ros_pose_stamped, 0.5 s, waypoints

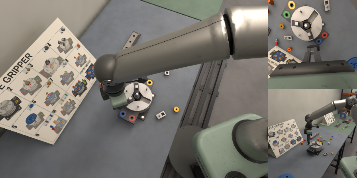R 348 455 147, 0 1 -100, -100 2 0, 11. Base. Camera 155 464 686, 37 -14 -92, -34 -94 1
pose: {position: {x: 0.3485, y: 0.4554, z: 0.1470}, orientation: {x: -0.702, y: 0.712, z: 0.002, w: 0.003}}
gripper: {position: 0.0113}
base: {forward: 0.0000, left: 0.0000, turn_left: 0.000}

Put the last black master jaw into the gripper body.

pose: {position: {x: 0.3405, y: 0.3514, z: 0.1261}, orientation: {x: -0.913, y: 0.408, z: 0.000, w: 0.001}}
gripper: {position: 0.0003}
base: {forward: 0.0001, left: -0.0001, turn_left: 0.000}
